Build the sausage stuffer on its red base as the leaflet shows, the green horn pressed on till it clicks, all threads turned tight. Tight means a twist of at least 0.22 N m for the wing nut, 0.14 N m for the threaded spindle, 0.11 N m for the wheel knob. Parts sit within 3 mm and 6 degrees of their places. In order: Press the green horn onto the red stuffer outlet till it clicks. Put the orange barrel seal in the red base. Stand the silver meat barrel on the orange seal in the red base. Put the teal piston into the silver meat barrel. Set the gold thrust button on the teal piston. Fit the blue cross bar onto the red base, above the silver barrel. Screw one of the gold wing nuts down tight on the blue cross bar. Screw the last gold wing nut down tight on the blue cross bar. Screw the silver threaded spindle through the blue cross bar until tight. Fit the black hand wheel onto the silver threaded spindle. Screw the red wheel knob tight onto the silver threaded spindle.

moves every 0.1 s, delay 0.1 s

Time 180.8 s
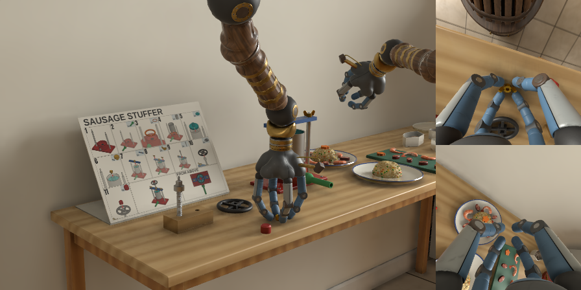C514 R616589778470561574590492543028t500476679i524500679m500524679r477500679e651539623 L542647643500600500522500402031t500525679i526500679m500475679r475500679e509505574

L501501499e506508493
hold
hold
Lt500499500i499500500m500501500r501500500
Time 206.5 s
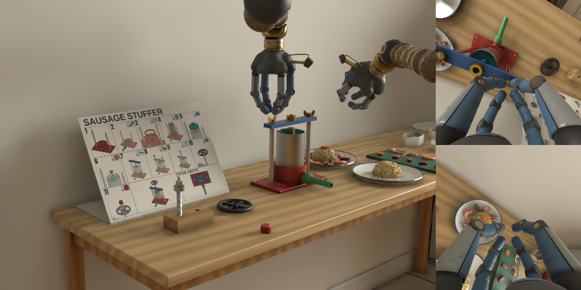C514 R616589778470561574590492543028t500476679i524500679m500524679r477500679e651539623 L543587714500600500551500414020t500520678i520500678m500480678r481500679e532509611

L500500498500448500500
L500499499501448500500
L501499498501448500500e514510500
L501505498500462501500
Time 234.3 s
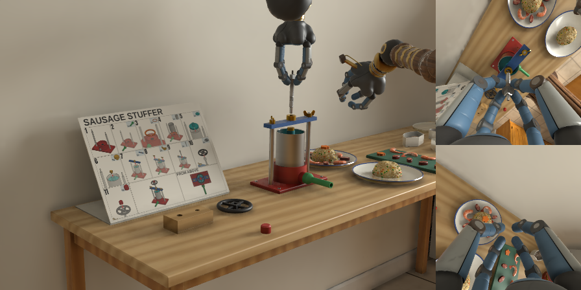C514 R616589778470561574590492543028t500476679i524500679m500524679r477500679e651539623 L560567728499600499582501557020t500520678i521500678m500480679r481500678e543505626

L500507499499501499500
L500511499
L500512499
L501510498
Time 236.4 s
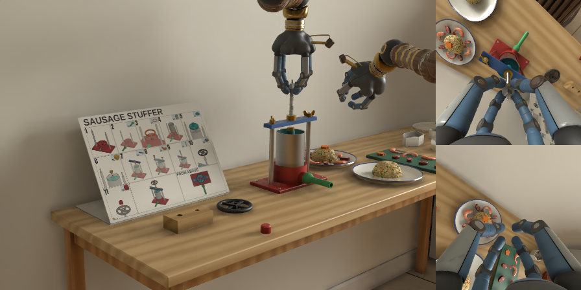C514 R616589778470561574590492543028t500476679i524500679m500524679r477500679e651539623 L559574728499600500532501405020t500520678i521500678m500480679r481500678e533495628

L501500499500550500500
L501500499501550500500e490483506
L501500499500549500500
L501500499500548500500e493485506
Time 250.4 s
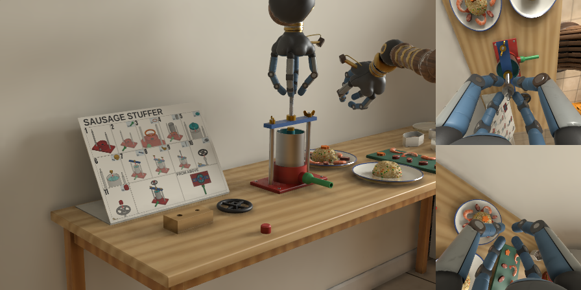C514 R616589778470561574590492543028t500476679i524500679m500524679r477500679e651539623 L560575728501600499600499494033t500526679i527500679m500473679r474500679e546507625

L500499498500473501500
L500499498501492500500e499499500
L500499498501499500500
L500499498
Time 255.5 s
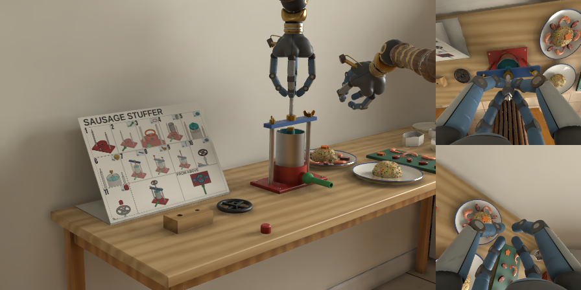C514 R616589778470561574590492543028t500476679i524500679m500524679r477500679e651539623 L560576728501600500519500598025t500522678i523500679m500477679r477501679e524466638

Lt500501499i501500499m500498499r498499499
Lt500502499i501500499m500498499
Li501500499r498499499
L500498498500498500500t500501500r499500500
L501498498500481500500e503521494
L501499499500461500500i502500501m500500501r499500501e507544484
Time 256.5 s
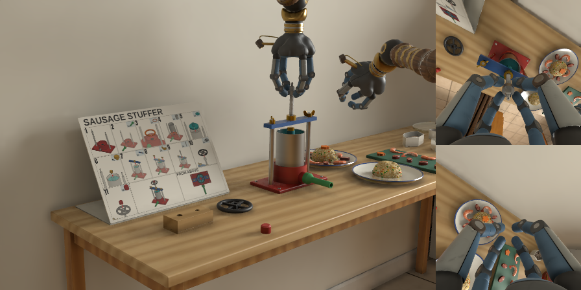C514 R616589778470561574590492543028t500476679i524500679m500524679r477500679e651539623 L560576728501600500445500583031t500525678i526500679m500474678r474500678e527483632

L501500498500452500500t500501500e505510498
L500499498500451500500m500499500
L500499498500451500500
L501499498500452500500e506509499
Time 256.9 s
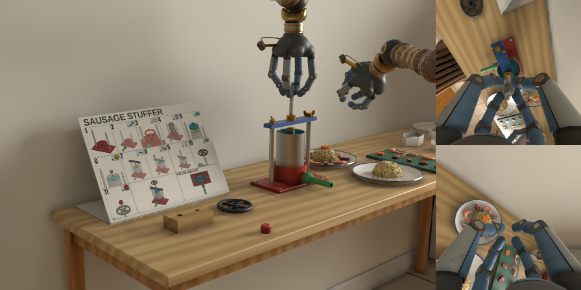C514 R616589778470561574590492543028t500476679i524500679m500524679r477500679e651539623 L560576728501600500403501524032t500526678i526500679m500474678r474500678e529488630

L501499499500452501500
L500499499500451501500
L500499498500451500500
L500500498500452500500e507509498
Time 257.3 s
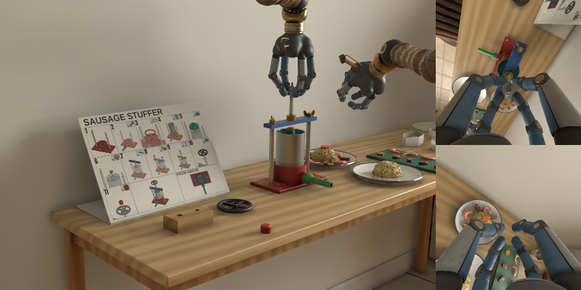C514 R616589778470561574590492543028t500476679i524500679m500524679r477500679e651539623 L560576729500600500412500452033t500526678i526500679m500473678r474500678e532493628

L500499498500452500500
L500499498500451500500
L500499498500451500500
L501500499500451501500e509508500
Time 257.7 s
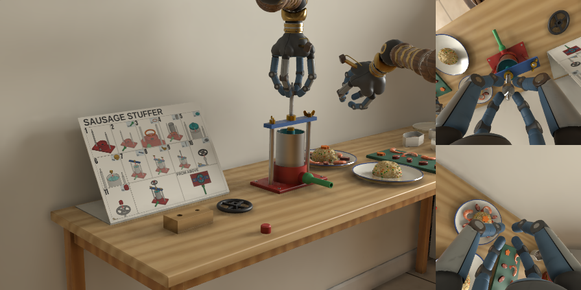C514 R616589778470561574590492543028t500476679i524500679m500524679r477500679e651539623 L560576728501600500468500405033t500526678i526500679m500473678r474500678e536498627

L501499499500450501500
L500499499500449500500
L500499498500449500500
L500500497500449500500e510508499
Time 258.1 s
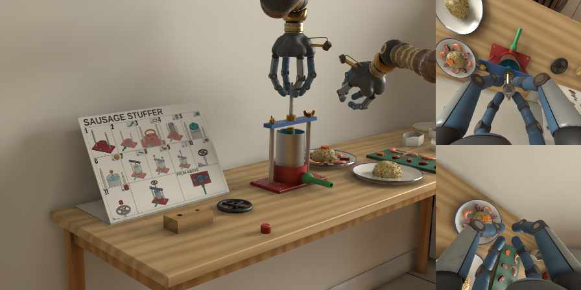C514 R616589778470561574590492543028t500476679i524500679m500524679r477500679e651539623 L560576729501600500544499410033t500526678i526500679m500473678r474500678e540502626

L501499498500449500500
L500499499500449501500
L500500498500449501500
L500499498500449501500e511508500
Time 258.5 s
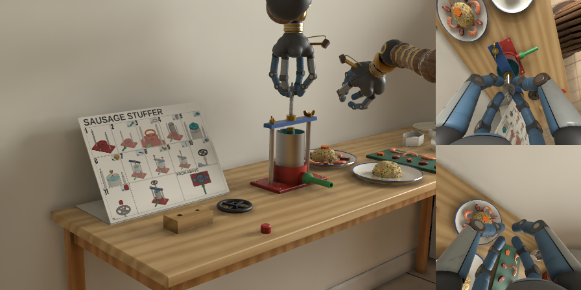C514 R616589778470561574590492543028t500476679i524500679m500524679r477500679e651539623 L560576728501600499594499467033t500526678i526500679m500473678r474500678e546507625

L500499498500455501500
L501499499500475500500
L501499498501493500500
hold
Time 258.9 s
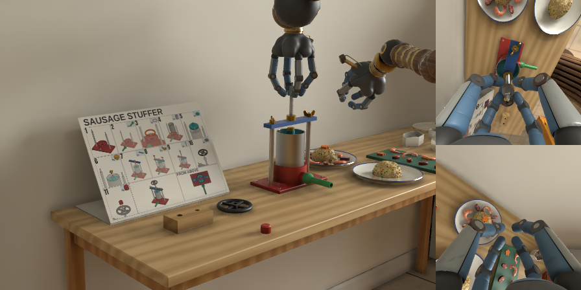C514 R616589778470561574590492543028t500476679i524500679m500524679r477500679e651539623 L560576729501600499598499518033t500526678i526500679m500473678r474500678e548509625

hold
Lt500497500i497500500m500503500r503500500
L500499499t500496500i496500500m500504500r504500500
Li496500500
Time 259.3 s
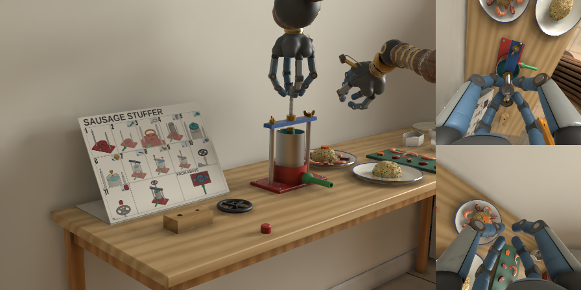C514 R616589778470561574590492543028t500476679i524500679m500524679r477500679e651539623 L560576728500600500598500518029t500524678i524500679m500475679r476500678e548509624

Lt500496500i495500500m500504500r504500500
Lt500496500i495500500m500504500r501500500
Lt500499500i497500499m500502499r502500499
Lt500489493i482500489m500519489r519500489
Lt500480487i470500479m500530480r530500480
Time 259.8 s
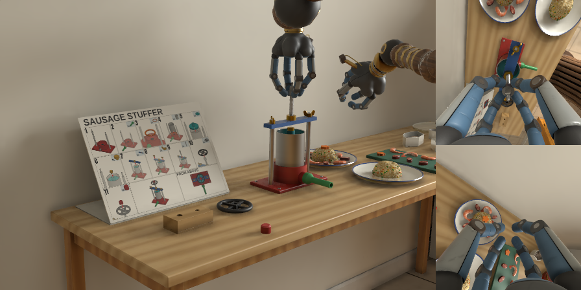C514 R616589778470561574590492543028t500476679i524500679m500524679r477500679e651539623 L560576728500600500598500518025t500522679i522500679m500477679r477500679e548509624

L500499498500506500500t500481488i471500481r529500482
L500498498500526500500i473500482m500528483
L500498498500544500500i472500482m500528482e488489504
L500498498500550500500t500480487i469500479m500531479r531499479
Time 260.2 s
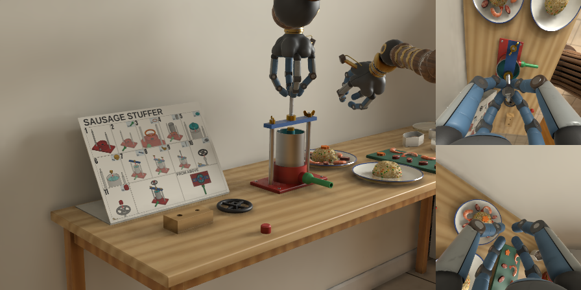C514 R616589778470561574590492543028t500476679i524500679m500524679r477500679e651539623 L560577728500600500600500491021t500520677i520500678m500479678r479500677e546507625

L500498498500551500500t500477485i466500475m500535476r535499476
L500498498500551499500t500475483i463500472m500538473r538499473e487487504
L500498499500551499500
L500498499500551500500
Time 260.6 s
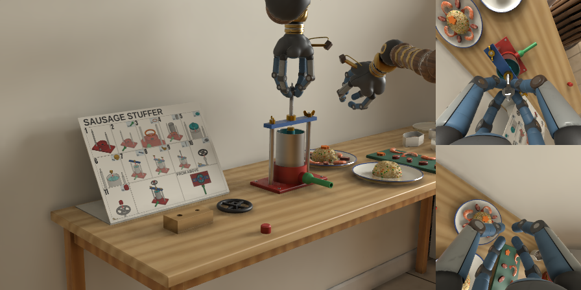C514 R616589778470561574590492543028t500476679i524500679m500524679r477500679e651539623 L560577728500600500565500424021t500520677i520500677m500479677r479500677e540502626

L500498499500551500500e490487503
L500498499500551499500
L500498499500551499500
L500498499501550500500e490486505
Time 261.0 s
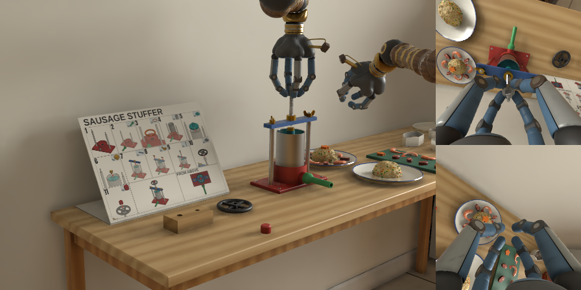C514 R616589778470561574590492543028t500476679i524500679m500524679r477500679e651539623 L560577728500600499492499400021t500520677i520500677m500479677r479500677e536498627

L500498499501549500500
L500498499500549499500
L500498499500549499500
L500498499500548500500e493486506
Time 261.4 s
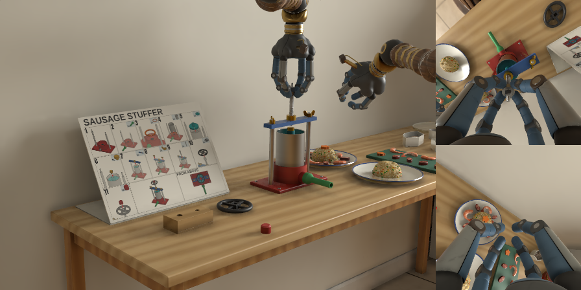C514 R616589778470561574590492543028t500476679i524500679m500524679r477500679e651539623 L559577728500600500426500433021t500520677i520500677m500479677r479500677e532493628

L501498499500548500500
L501498499500549500500
L501498499500549500500
L501498499500549500500e495487505
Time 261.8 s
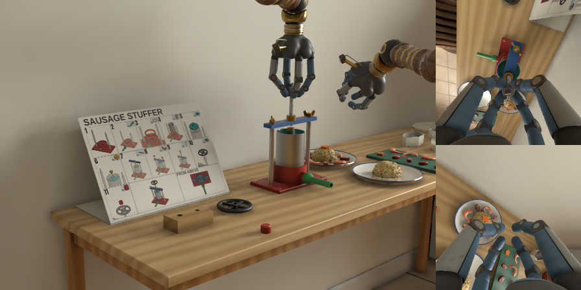C514 R616589778470561574590492543028t500476679i524500679m500524679r477500679e651539623 L559577728500600500400500500021t500520677i520500677m500479677r479500677e530488630

L501498499500549499500
L501498499500548499500
L501498499501548500500e496489504
L501498498501549500500
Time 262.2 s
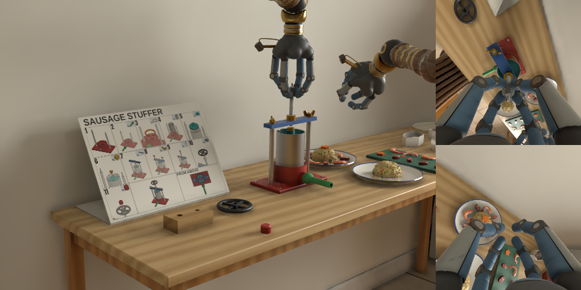C514 R616589778470561574590492543028t500476679i524500679m500524679r477500679e651539623 L559577728500600500426501568021t500520677i520500678m500479677r479500677e527483632

L501498498500549500500e498488506
L502498498500549500500e495474512
L502498498500550500500e494457519
L501498498500540499500e497461517
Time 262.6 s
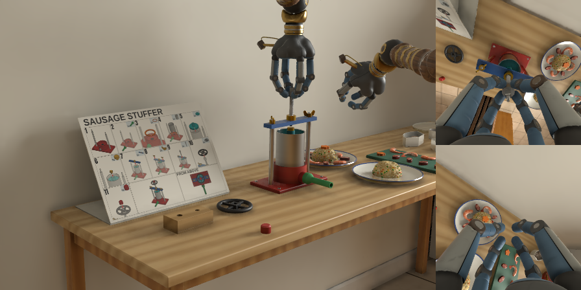C514 R616589778470561574590492543028t500476679i524500679m500524679r477500679e651539623 L559578728500600500493500600021t500520677i520500678m500479677r480500677e525471637

L501497498500519499500
hold
hold
hold
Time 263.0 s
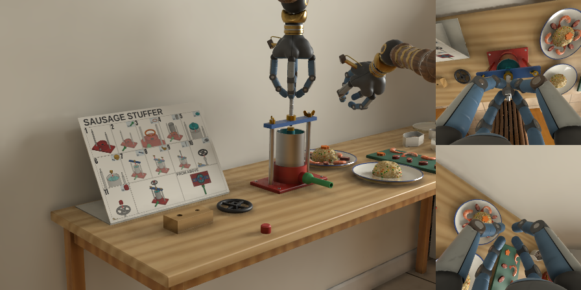C514 R616589778470561574590492543028t500476679i524500679m500524679r477500679e651539623 L559578729500600500520500598021t500520677i520500678m500479678r479500677e525467638

Lt500487492i480499488m500521488r520499488
Lt500499500i499500500m500501500r501500500
Lt500501500i501500500m500499500r499500500
Lt500501500i501500500m500499500r499500500
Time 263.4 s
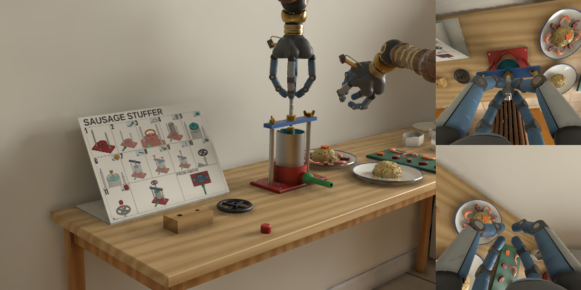C514 R616589778470561574590492543028t500476679i524500679m500524679r477500679e651539623 L560577728500600500519500598024t500522678i522501679m500477679r478500678e525466638

Lt500501499i501500499m500499499r499500499
Lt500501499m500499499r499500499
hold
Li499500499r499500500
L500499498500488500500e502512497
L500499499500468500500e505534488
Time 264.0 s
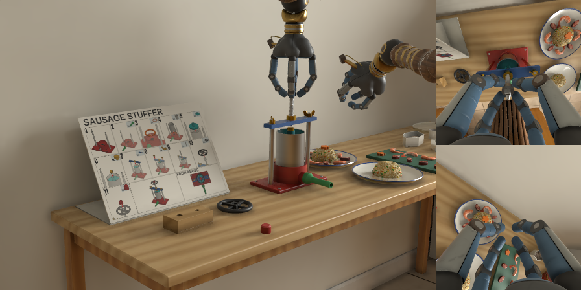C514 R616589778470561574590492543028t500476679i524500679m500524679r477500679e651539623 L560577728500600500517500599028t500523677i524501678m501476678r477500677e525468638

L500500498500454500500i498500499e509546483
L499500497500450501500i498499499
L500500497500450501500
L501499499500451501500
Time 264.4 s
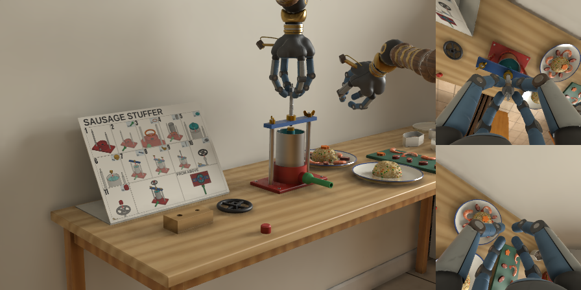C514 R616589778470561574590492543028t500476679i524500679m500524679r477500679e651539623 L560577728501600500451500587028t500523677i523501677m501476678r477500677e527482632

L500500499500451500500
L500500498500451500500
L500499498500451500500e505509499
L501499498500451501500i499500500
